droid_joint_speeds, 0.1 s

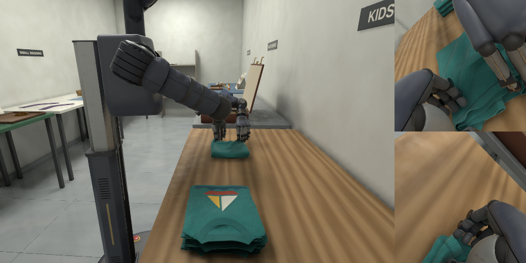R joints 60 -16 -94 64 56 -51 5, 406 268 25, 3 -11 -99, 19 98 -10, 29, tips 15 25 124, 21 69 125, 4 69 125, -13 69 122, -28 71 109. L joints 50 41 -60 57 111 -80 -100, 534 257 24, -3 -15 -99, 19 97 -16, 30, tips 16 -25 124, 21 -69 125, 4 -69 125, -12 -69 122, -27 -71 110. Torso joints 742. Base. Camera 181 -907 443, 9 95 -29, 99 -10 -2

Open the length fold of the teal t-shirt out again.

[0.00, 0.00, 0.00, 0.00, 0.00, 0.00, 0.00, 0.79, 0.001, 0.009, 0.000, 0.000, -0.010, 0.000, 0.000, -0.010, 0.000, 0.000, -0.011, 0.000, -0.001, -0.010, 0.000, -0.01, 0.02, 0.00, 0.07, 0.00, 0.02, 0.05, 0.77, 0.000, 0.000, 0.000, 0.000, 0.000, 0.000, 0.000, 0.010, 0.000, 0.000, 0.010, 0.000, -0.001, 0.010, 0.000, 0.000, 0.000, 0.000, 0.00]
